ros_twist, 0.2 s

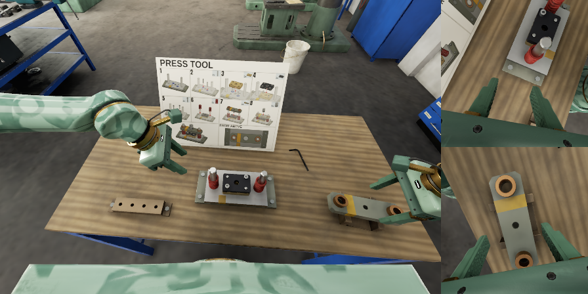R 275 -412 103, 4 16 -99, 98 -22 1, 80. L 382 108 129, 6 -45 -89, -99 -11 -1, 50. Base. Head 0 54. Camera 123 0 553, 59 0 -81, 0 -100 0

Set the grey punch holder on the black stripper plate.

right_twist: {linear: {x: -0.008, y: 0.002, z: -0.031}, angular: {x: 0.00, y: 0.00, z: 0.00}}
right_gripper: {position: 0.080}
left_twist: {linear: {x: 0.056, y: 0.208, z: 0.037}, angular: {x: -0.01, y: 0.00, z: 1.34}}
left_gripper: {position: 0.050}
cmd_vel: {linear: {x: 0.000, y: 0.000}, angular: {z: 0.00}}
head: {pan: 0.00, tilt: 0.00}
